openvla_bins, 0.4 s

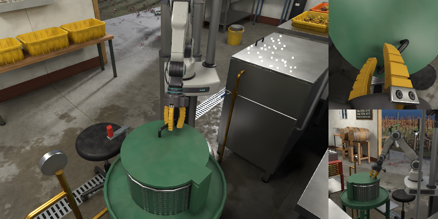R 36 76 968, -6 97 22, -97 0 -24, 35. Camera 1598, -1 -80 -60

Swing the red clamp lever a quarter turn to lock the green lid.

126 122 123 128 128 129 134
